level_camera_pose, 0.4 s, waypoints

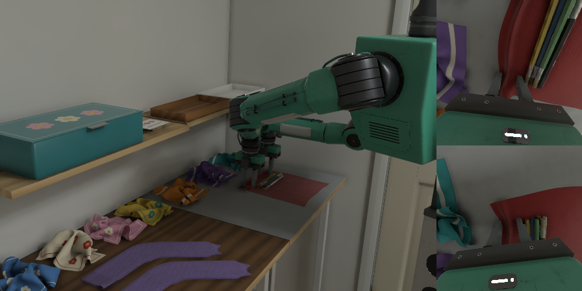R 218 676 1835, 1 100 1, 87 0 -49, 32. L 138 676 1697, -1 100 0, 87 0 -49, 33. Base. Camera 689, 1 30 96, 100 -3 0
R555669709501600501587500451032 L534669674499600500587500451033 B500500500

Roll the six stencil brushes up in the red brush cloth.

R556669708501600500587500451023 L536670674500600500587500451023
